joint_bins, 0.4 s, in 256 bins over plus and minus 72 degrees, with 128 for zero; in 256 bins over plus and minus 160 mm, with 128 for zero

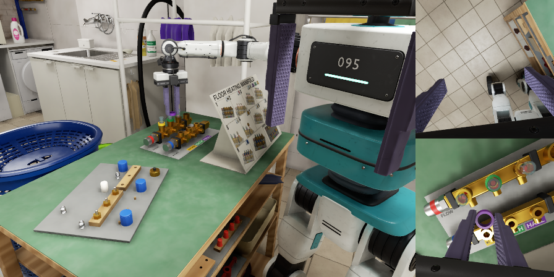R joints 104 111 -101 83 -95 92 -110, 219 -694 936, 0 1 -100, -99 14 0, 29. L joints 115 32 -81 79 -71 115 -127, 474 183 1207, 0 0 -100, 0 -100 0, 128. Torso joints 389. Base. Camera 737 354 1328, -51 -76 -41, -83 55 1

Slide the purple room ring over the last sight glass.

129 128 131 100 126 129 94 48 128 128 128 128 128 128 128 255 128 128 128 128
